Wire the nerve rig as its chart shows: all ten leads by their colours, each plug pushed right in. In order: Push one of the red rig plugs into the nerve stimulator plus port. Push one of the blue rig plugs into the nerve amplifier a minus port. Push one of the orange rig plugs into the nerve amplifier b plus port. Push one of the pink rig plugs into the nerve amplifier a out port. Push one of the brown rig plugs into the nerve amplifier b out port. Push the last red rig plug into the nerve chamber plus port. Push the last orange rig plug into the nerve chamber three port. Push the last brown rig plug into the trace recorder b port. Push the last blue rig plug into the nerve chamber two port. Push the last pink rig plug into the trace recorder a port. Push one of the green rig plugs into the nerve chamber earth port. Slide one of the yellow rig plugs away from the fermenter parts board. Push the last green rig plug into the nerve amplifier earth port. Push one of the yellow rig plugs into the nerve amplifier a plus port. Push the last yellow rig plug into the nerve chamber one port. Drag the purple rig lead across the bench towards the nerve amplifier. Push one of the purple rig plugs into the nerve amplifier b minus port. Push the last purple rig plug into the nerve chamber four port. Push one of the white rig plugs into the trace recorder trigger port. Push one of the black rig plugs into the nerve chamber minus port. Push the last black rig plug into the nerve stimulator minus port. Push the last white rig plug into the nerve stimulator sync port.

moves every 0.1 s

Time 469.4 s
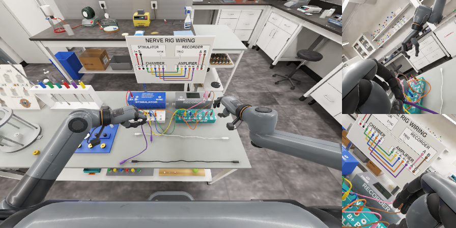C552 R560614347491593536477462590028t517525623i526569625m506569625r487540567e628551244 L467611325546586520422550464000t517462607i524451609m506455563r486457556e393604229 E500552

R500500500 L532531507496493509500
L532531504496492509500
L532531499495492509500e522518509
L532531495495492509500
L532530490495492509500
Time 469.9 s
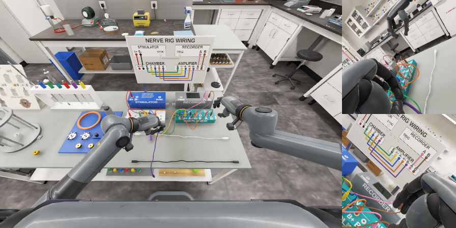C552 R560614347491593536477463590028t517525623i526569625m506569625r487540567e628551244 L483629326529594516421533449000t517462607i524451609m506455563r486457556e402611235 E500552

L531530487495493509500
L531530489495493508500
L531531492495492508500
L532531495495492507500
L533531497496493507500
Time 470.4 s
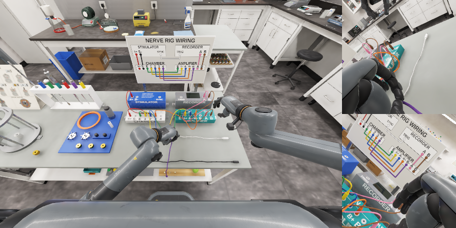C552 R560614347491593536477463590028t517525623i526569625m506569625r487540567e628551244 L502648320512599509426514434000t517462608i524451608m506455563r486457556e419620235 E500552

L532531497496493507500
L532531496495492506500
L532531496495492505500e531506508
L530529497495493505500e519503518
L518518498497496503500e507500516
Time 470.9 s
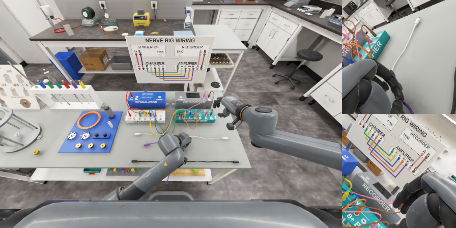C552 R560614347491593536477462590028t517525623i526569625m506569625r487540567e627551244 L517663319501600500434501425000t517462608i524451608m506455563r486457556e435624240 E500552

L506506500t502489495e501499507
Le499500501
L499500499
hold
Li499510493
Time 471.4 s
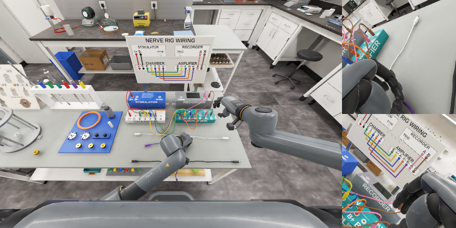C552 R560614347491593536477462590028t517525623i526569625m506569625r487540567e628551244 L518665318501600500435500424000t517462608i524451609m506455563r486457556e436624242 E500552

hold
hold
hold
hold
hold
